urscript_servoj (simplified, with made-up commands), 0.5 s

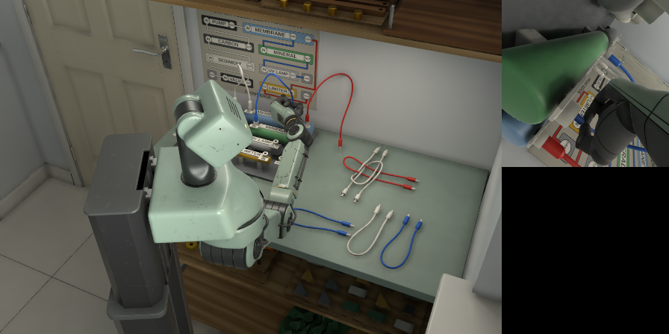R joints -72 45 57 60 -32 -152, 290 882 131, 47 88 -2, -88 47 -9, 0, tips 23 46 129, 25 63 131, 8 54 75, -14 52 67. Torso joints 491. Base. Camera 136 -785 1249, -1 76 -65, 100 -3 -4
servoj([-1.2480, 0.7909, 1.0008, 1.0553, -0.5551, -2.6515])
rq_move(255)
set_thumb([0.023, 0.046, 0.129])
set_index([0.025, 0.063, 0.131])
set_middle([0.008, 0.054, 0.075])
set_ring([-0.014, 0.052, 0.067])
set_torso([0.491])
set_base([0.000, 0.000, 0.0000])

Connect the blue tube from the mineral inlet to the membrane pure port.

servoj([-1.2524, 0.7677, 1.0720, 0.9230, -0.5706, -2.4165])
rq_move(254)
set_thumb([0.026, 0.071, 0.113])
set_index([0.030, 0.041, 0.115])
set_base([0.000, 0.000, -0.0001])
